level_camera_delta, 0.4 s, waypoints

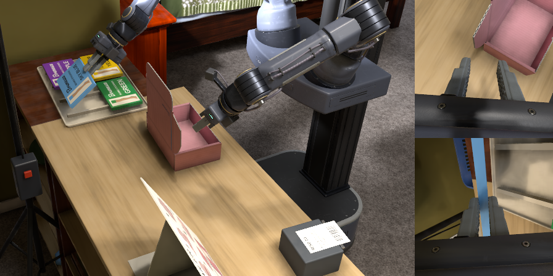R -343 1012 1670, -66 68 -32, 61 74 30, 11. L 27 931 1280, -50 78 37, 61 2 79, 34. Base. Camera 1870, 3 61 79, 100 -4 0

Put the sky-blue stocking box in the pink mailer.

R641473525504502491498 L462499485499550497500 B500500500
